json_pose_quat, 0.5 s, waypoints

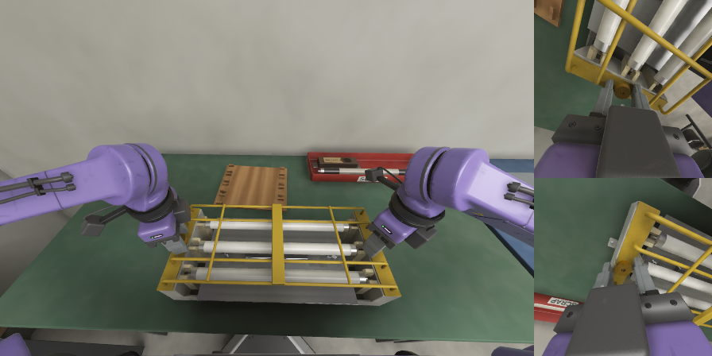R 303 -241 106, 0 0 -100, -50 86 0, 40. L 314 194 104, 0 1 -100, -96 -29 0, 35. Base. Head 0 46. Camera 131 0 489, 70 0 -72, 0 -100 0
{"right": {"position": [0.303, -0.241, 0.106], "rotation": [0.000, -0.261, 0.965, 0.000], "gripper": 0.040}, "left": {"position": [0.314, 0.194, 0.104], "rotation": [0.003, -0.803, 0.596, 0.001], "gripper": 0.035}, "base": [0.000, 0.000, 0.000], "head": [-0.001, 0.799]}

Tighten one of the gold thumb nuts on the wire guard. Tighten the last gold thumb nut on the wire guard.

{"right": {"position": [0.302, -0.241, 0.107], "rotation": [0.000, -0.206, 0.978, 0.000], "gripper": 0.000}, "left": {"position": [0.314, 0.195, 0.104], "rotation": [0.003, -0.768, 0.640, 0.000], "gripper": 0.001}, "head": [-0.003, 0.800]}
